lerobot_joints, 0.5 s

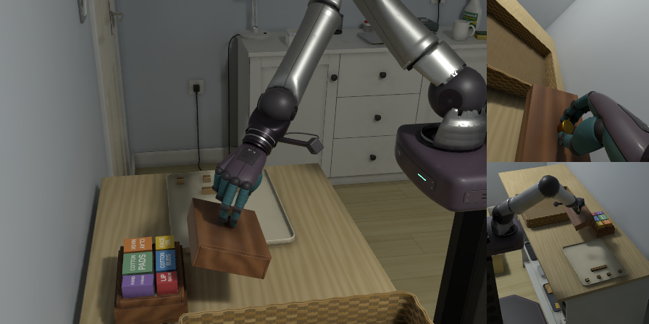R joints 43 51 56 113 -74 -4 -3, 557 137 167, 34 10 -93, 45 86 26, 12, tips 15 32 124, 23 60 125, 5 59 125, -10 42 56, -22 41 51. Torso joints 724. Base. Camera 681 1018 725, -15 -88 -45, -99 16 0
{"j1.pos": 42.5, "j2.pos": 50.9, "j3.pos": 56.4, "j4.pos": 113.1, "j5.pos": -73.7, "j6.pos": -3.9, "j7.pos": -2.6, "grip.pos": 13, "thumb_x.pos": 15.3, "thumb_y.pos": 32.2, "thumb_z.pos": 124.1, "index_x.pos": 23.5, "index_y.pos": 60.4, "index_z.pos": 125.2, "middle_x.pos": 5.3, "middle_y.pos": 59.0, "middle_z.pos": 124.9, "ring_x.pos": -9.7, "ring_y.pos": 41.9, "ring_z.pos": 56.1, "little_x.pos": -21.8, "little_y.pos": 41.4, "little_z.pos": 50.7, "t1.pos": 723.9, "forward.pos": 0.0, "left.pos": 0.0, "turn_left.pos": 0.0}

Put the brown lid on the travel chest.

{"j1.pos": 39.9, "j2.pos": 75.0, "j3.pos": 75.8, "j4.pos": 85.7, "j5.pos": -61.1, "j6.pos": 31.3, "j7.pos": -28.4, "grip.pos": 0, "thumb_x.pos": 17.1, "thumb_y.pos": 49.0, "thumb_z.pos": 118.0, "index_x.pos": 22.2, "index_y.pos": 50.9, "index_z.pos": 122.1, "middle_x.pos": 5.2, "middle_y.pos": 50.5, "middle_z.pos": 121.1, "ring_x.pos": -10.2, "ring_y.pos": 42.8, "ring_z.pos": 55.7, "little_x.pos": -21.4, "little_y.pos": 41.4, "little_z.pos": 50.5, "t1.pos": 723.9, "forward.pos": 0.0, "left.pos": 0.0, "turn_left.pos": 0.0}
